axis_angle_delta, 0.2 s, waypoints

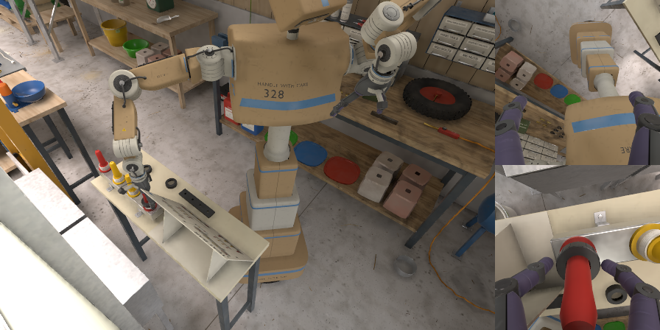R 220 -580 967, 0 0 -100, -85 -53 0, 61, tips 0 -39 146, 0 39 147. L 290 154 1422, -27 1 -96, 0 -100 -1, 126, tips 0 75 146, 0 -74 147. Base. Camera 976 -275 1962, -67 9 -73, 11 99 2

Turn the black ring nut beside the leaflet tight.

right position: 0.0 0.0 0.0; rotation: -0.19 -0.42 -0.89 0.2; gripper: 6.2; thumb: 0.0 0.0 0.0; index: 0.0 0.0 0.0
left position: 0.0 0.1 0.0; rotation: -0.17 -0.98 0.01 0.8
base: 0.0 0.1 0.1
